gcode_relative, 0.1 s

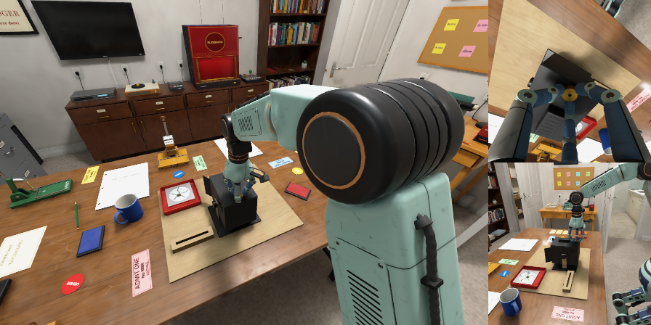R 473 -10 955, 0 0 -100, 1 100 0, 20, tips 0 -18 146, 16 9 146, -15 9 146. Base. Camera 58 172 1431, 72 -35 -60, -43 -90 0

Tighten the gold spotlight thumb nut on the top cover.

G91 G1 X0.0 Y0.0 Z0.0 A0.0 B0.0 C-12.0 S5.3
